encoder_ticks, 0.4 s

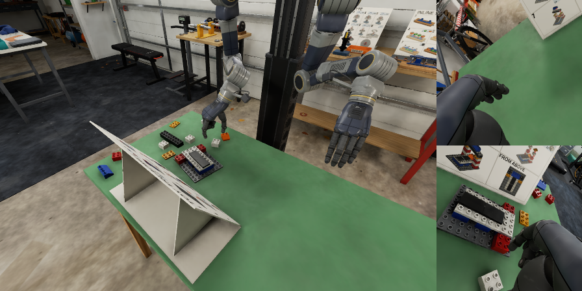R joints 20 -9 -63 101 -42 -80 66, 354 -44 73, 0 1 -100, 92 -40 0, 42, tips 15 8 125, 15 86 125, 6 43 74, -10 40 66, -21 39 60. L joints 24 -14 32 125 33 -86 -41, 288 371 165, 0 0 -100, -99 -11 0, 96, tips 15 12 123, 21 -106 124, 4 -106 125, -13 -107 122, -28 -104 102. Torso joints 661. Base. Camera 855 416 563, -58 -51 -63, -65 76 -2
2275,1941,1336,3197,1573,1133,2799,42,15,8,125,15,86,125,6,43,74,-10,40,66,-21,39,60,2322,1894,2407,3475,2426,1068,1580,96,15,12,123,21,-106,124,4,-106,125,-13,-107,122,-28,-104,102,661,0,0,2048

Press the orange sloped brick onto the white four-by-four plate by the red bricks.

2202,1774,1404,3197,1409,1166,2933,39,15,10,125,15,84,125,6,44,74,-10,40,66,-21,39,59,2321,1894,2406,3474,2425,1070,1581,96,15,12,123,21,-106,124,4,-106,125,-13,-107,122,-28,-104,102,661,0,0,2048
